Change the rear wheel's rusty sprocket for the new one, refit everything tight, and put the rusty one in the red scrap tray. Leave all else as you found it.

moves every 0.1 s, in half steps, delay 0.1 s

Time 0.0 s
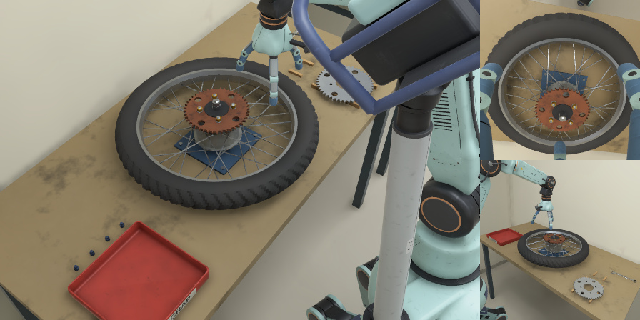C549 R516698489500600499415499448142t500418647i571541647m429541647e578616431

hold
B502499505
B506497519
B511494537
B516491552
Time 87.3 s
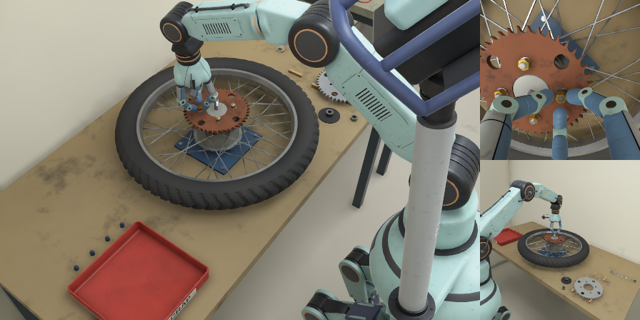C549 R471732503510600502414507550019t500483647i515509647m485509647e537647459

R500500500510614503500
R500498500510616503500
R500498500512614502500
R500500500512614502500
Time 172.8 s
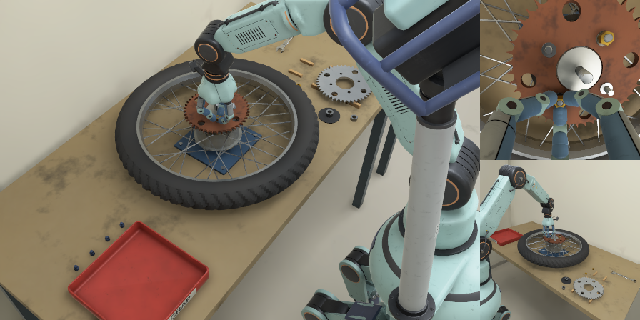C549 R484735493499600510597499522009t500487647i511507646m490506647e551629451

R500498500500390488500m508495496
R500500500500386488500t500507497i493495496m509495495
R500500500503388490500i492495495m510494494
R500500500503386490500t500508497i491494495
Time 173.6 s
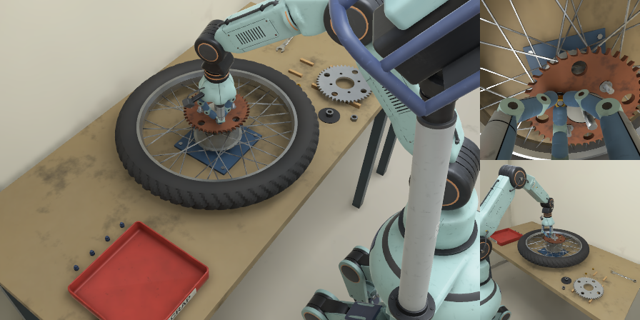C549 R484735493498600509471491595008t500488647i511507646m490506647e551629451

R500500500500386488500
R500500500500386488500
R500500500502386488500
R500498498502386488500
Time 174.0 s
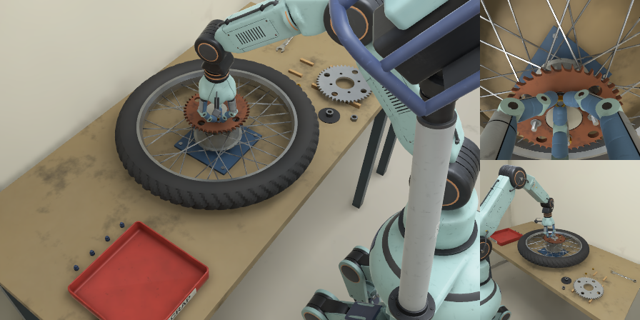C549 R484735493499600509409495540008t500488647i510507646m489506647e551629451

R500498498500386488500
R500500500500386488500
R500500500502388488500i494494496
R500500500502386488500
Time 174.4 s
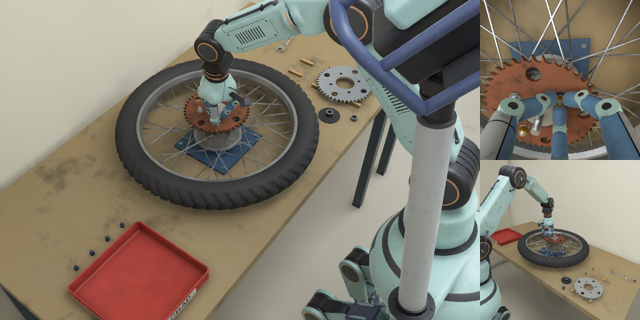C549 R484735493499600509410503457008t500488647i510507646m489506647e551629451

R500500500500386488500
R502500500500386488500
R502500500503386490500
R500498500503394490500
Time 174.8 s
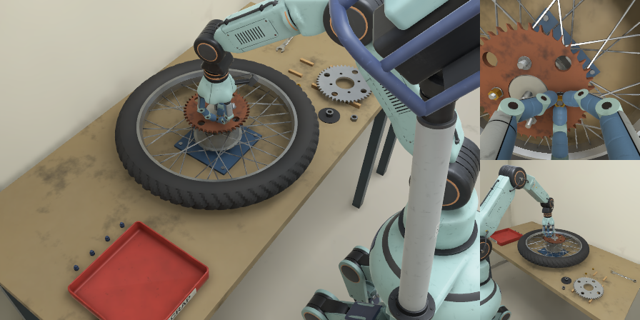C549 R484735493499600509475509404008t500488647i511506646m490506647e551629451

R500498500501436494500
R500496500500476498500
R502494500t500507496i494496497m509494495
R502490500t500506497i495497498m507495496
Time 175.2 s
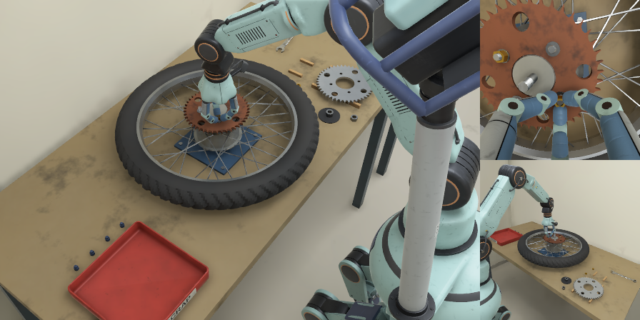C549 R484734493498600510526510404008t500488647i511506646m490506647e551629451

R500488500
R500486500
R500490500
R500492500
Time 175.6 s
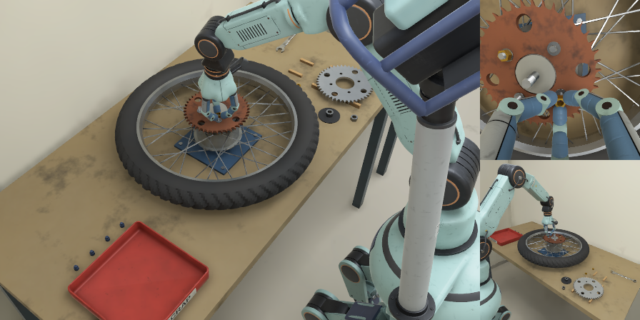C549 R484732493498600510526510404009t500488647i511506646m490506647e552628450

hold
hold
hold
R531494504500512500500
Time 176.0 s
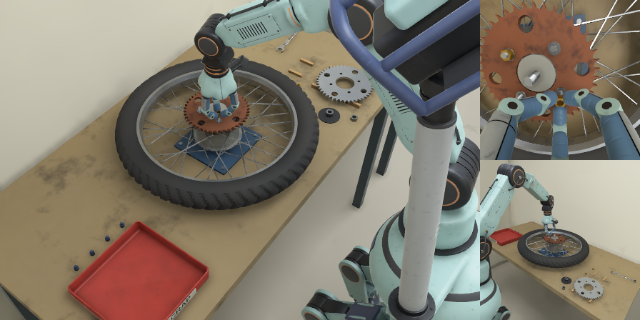C549 R484731493498600510526510404009t500488647i511506646m490506647e553628450

R564488510498528502500
R592488512497546504500
R609490514497560504500
R613490515497566504500i494496497m508495496
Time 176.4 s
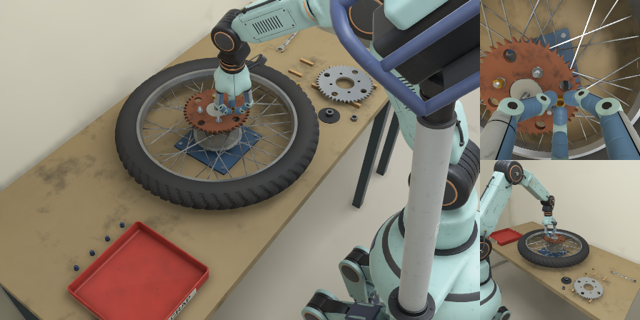C549 R496729495498600509506509401009t500488647i511506646m490506647e560623449

R613492517497568504500t500507496i493496496m509495495
R615492515494570503500t500508496i492495495m510494494
R617492515494572503500i491495495
R615492515496572503500
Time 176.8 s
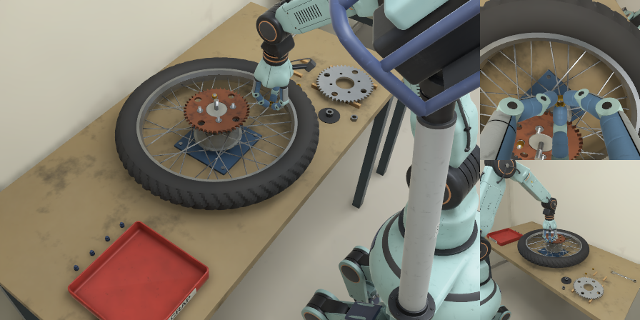C549 R522727499498600506455505411008t500488646i511506646m490506647e574616444

R615496517496574501500
R611512518496576501500
R603536515496574501500
R582566511496570501500
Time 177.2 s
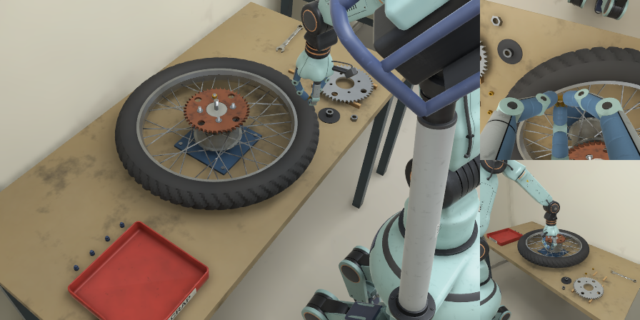C549 R547727502499600504414501449008t500488646i511506646m490506647e583612440

R564590510498566500500
R547600508498562498500
R541598507496558499500
R533586506498548500500
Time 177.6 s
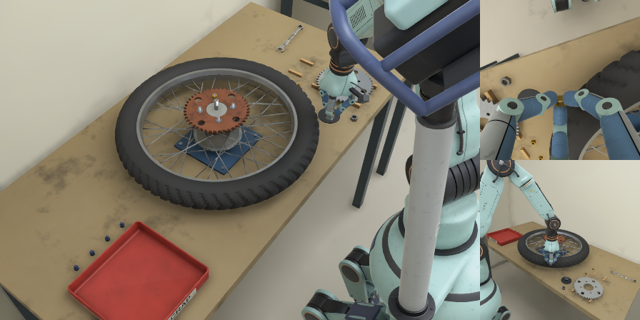C549 R562745505500600501400500498008t500488646i511506646m490506647e580616450

R527576505500534500500
R518562502500518500500
R510552501500508500500
R504540501t500507497i493496497m508494496
